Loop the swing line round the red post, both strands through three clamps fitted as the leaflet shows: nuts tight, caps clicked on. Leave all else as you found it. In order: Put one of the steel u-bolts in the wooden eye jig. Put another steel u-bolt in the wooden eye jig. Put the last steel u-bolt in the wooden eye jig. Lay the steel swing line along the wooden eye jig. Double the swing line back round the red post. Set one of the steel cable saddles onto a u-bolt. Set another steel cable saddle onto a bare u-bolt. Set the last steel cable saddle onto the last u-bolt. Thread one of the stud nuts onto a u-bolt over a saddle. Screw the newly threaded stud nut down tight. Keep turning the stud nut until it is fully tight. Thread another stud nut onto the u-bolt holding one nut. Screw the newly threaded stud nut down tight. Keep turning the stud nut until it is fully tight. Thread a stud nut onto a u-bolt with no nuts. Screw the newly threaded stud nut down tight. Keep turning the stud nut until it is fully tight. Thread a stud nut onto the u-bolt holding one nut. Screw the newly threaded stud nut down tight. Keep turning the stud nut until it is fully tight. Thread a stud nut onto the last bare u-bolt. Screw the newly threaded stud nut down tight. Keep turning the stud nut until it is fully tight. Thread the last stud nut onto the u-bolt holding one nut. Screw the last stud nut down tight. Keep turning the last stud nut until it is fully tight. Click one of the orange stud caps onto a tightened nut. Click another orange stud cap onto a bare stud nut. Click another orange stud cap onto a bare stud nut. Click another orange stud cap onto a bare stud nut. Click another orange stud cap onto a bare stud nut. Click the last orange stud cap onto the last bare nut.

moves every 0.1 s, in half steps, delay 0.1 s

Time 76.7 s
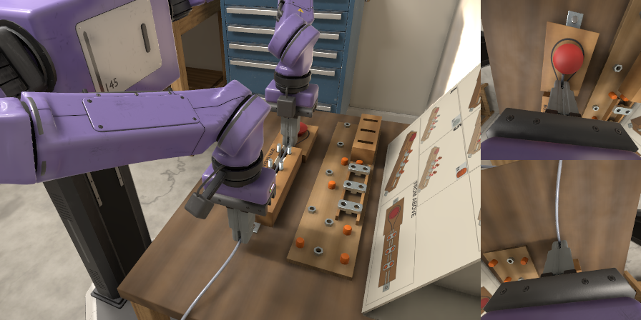C537 R496613346500600501407500538004e428534302 L521612408500600499593500462004e524533489

R496504499 L500506506
R492502500 L498502507
R490500501 L497500505
R490500501 L497500505
hold
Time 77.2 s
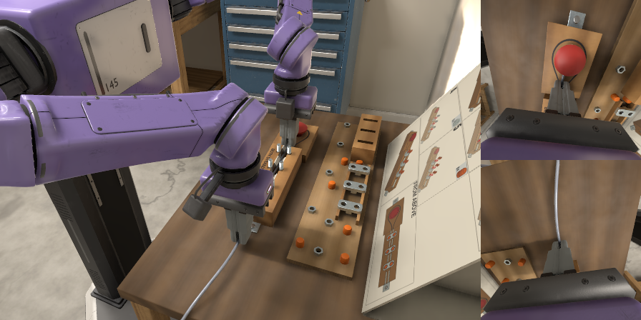C537 R495614347500600501407500538004e428534302 L520613409500600499593500462004e524533490

hold
hold
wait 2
R498502499498500501516 L501500504502500499516
hold
L501500502
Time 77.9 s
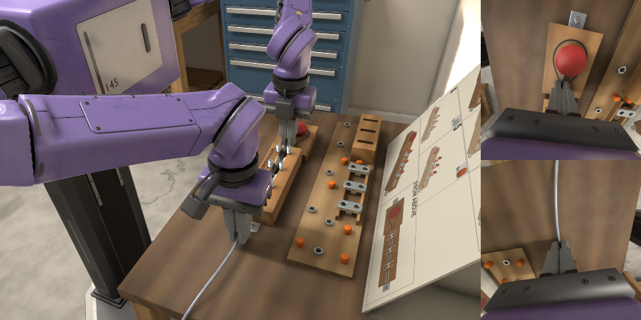C537 R494614347500600500407500538020e428534302 L520613409500600499593500462004e524533490

hold
hold
hold
hold
hold
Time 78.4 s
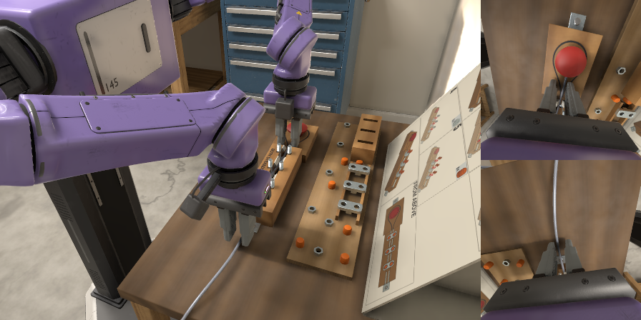C537 R494614347500600500407500538020e428534302 L520613409500600500593500462020e524533489

R501486502 L501486502
R502460506 L501460502e494486510
R511438526500500500504 L506432517e489476528
R525430557 L513414542e481470555
R544442596 L525422580e473480588
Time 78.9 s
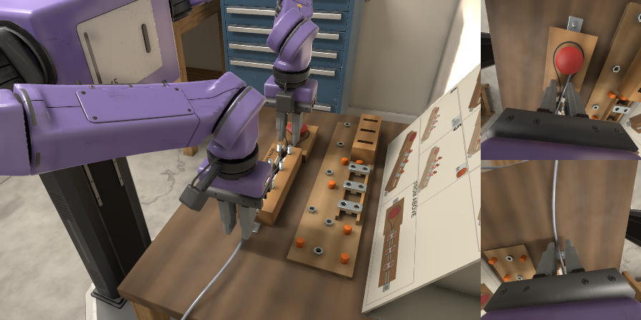C537 R495608349500600500407500538024e429530304 L521606410500600500593500462020e522530494

R558466625 L537448617e464500621
R564486642 L545476641e454524638
R568498648 L549494655e441542646
R566500648 L547500657e431554638
R566500648 L547500657e420562628
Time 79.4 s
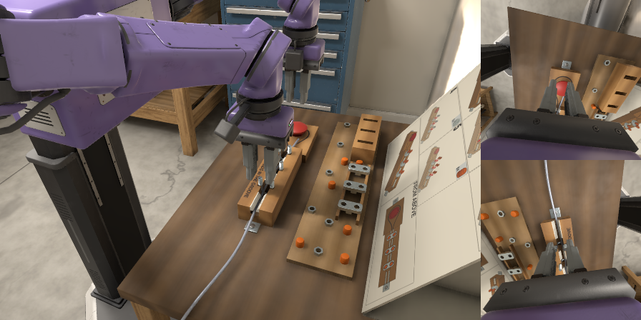C537 R507602375499600499407500538024e452524321 L529597436500600499593500462020e512534522

R566502648 L547502657
R567502646e582514623 L549502655
R558514625e566524609 L542508638
R540532589e547532577 L532516607
R521538548 L520518567
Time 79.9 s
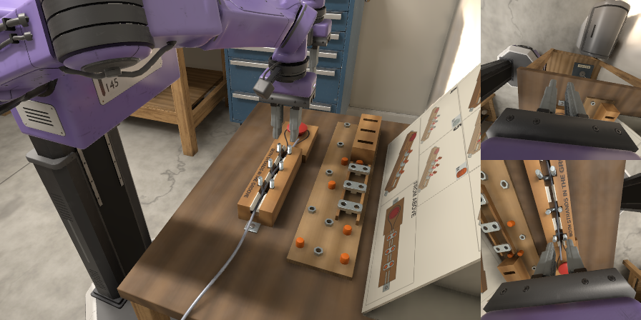C537 R519602403499600499407499538024e466525342 L537597465500600499593500462020e497545539

R508528516 L509514533
hold
hold
hold
hold
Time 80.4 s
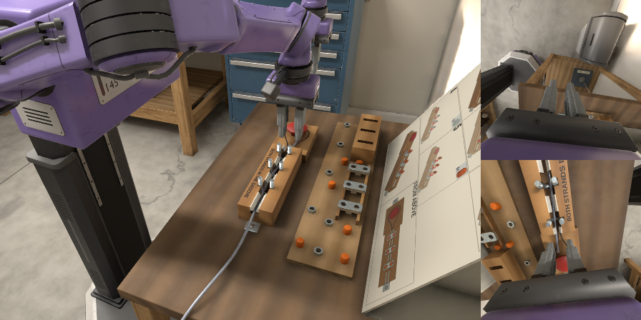C537 R521607409500600500407500538024e469529347 L540600474500600500593500462020e492549543

hold
hold
hold
hold
R508512498
R514524496
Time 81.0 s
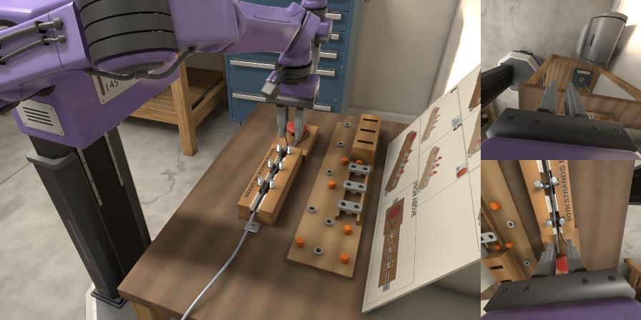C537 R522607409500600500407500538024e470529347 L540600474500600500593500462020e492549543

R513534495
R508534498
R502524499
R500512500
hold
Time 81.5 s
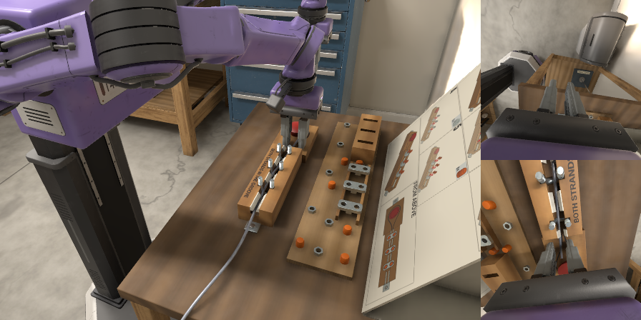C537 R523613409500600500407500538024e471532348 L540600474500600500593500462020e492549543

hold
R500500500500500500476
hold
hold
hold
hold
